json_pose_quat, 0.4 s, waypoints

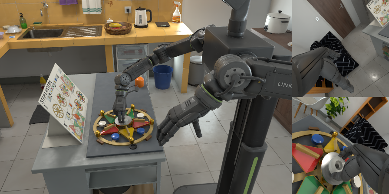R 507 -153 63, -1 0 -100, 23 97 -1, 42, tips 12 12 104, 20 67 105, 5 67 106, -9 36 47, -18 35 42. L 358 431 426, 0 0 -100, -100 0 0, 81, tips 13 10 103, 18 -89 104, 3 -90 105, -11 -90 102, -24 -88 86. Base. Camera 488 894 830, -8 -85 -52, -99 10 0
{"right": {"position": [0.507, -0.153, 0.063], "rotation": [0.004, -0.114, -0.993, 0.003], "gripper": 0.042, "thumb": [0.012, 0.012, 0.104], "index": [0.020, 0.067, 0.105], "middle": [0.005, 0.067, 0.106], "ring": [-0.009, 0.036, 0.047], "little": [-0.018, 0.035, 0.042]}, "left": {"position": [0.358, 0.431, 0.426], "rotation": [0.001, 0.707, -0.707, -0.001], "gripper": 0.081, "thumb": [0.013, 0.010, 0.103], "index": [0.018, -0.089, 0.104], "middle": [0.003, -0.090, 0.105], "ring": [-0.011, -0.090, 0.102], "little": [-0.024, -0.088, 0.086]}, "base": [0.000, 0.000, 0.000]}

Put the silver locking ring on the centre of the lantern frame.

{"right": {"position": [0.507, -0.154, 0.056], "rotation": [0.003, -0.286, -0.958, 0.006], "gripper": 0.028, "thumb": [0.014, 0.037, 0.099], "index": [0.019, 0.054, 0.103], "middle": [0.005, 0.055, 0.103]}}
